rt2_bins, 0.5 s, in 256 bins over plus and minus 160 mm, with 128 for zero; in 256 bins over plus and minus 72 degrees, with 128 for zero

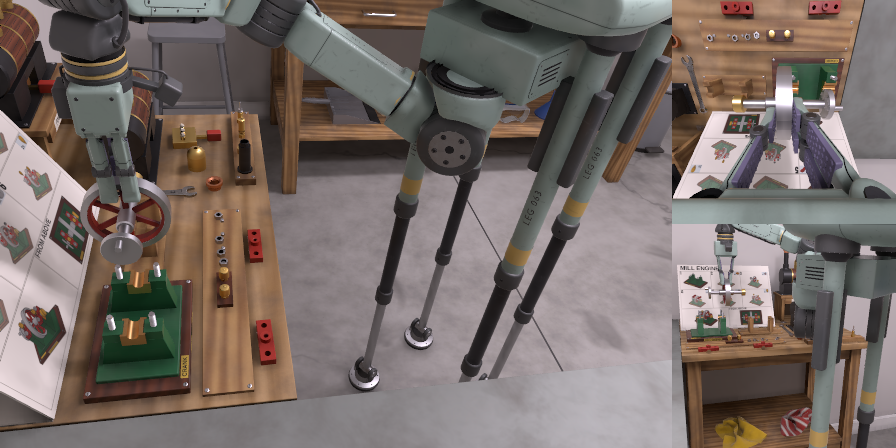R 743 -136 231, 0 0 -100, 54 84 -1, 17. Base. Camera 955 425 666, -56 -51 -65, -73 68 9

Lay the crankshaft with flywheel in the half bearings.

0 151 167 110 128 128 128 254 128 128 128
